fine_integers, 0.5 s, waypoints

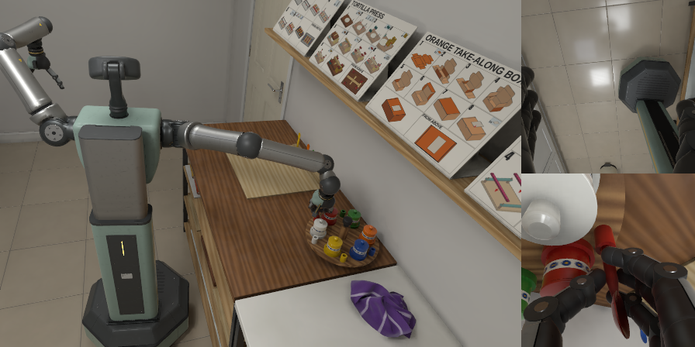R -163 -816 106, 42 -15 -90, 52 85 11, 7, tips 0 -10 145, 23 3 145, 0 15 147, -23 4 145. L 489 413 319, 0 0 -100, 0 -100 0, 126, tips 0 76 145, 23 -74 147, 0 -74 147, -23 -74 147. Base. Camera -1278 -278 1104, 79 -18 -58, -14 -98 12
-16287,-81609,10573,7657,25691,-305,745,0,-1032,14503,2303,337,14493,0,1483,14703,-2303,375,14493,48934,41271,31910,31414,4,-23,12610,0,7574,14486,2303,-7408,14653,0,-7408,14653,-2303,-7407,14653,0,0,0

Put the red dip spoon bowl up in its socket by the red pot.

-16232,-81657,10845,7659,25689,-305,1116,0,-1251,14524,2303,554,14492,0,1583,14703,-2303,592,14492,48954,41267,31934,31404,4,-8,12610,0,7574,14486,2303,-7408,14653,0,-7408,14653,-2303,-7407,14654,68,8,1
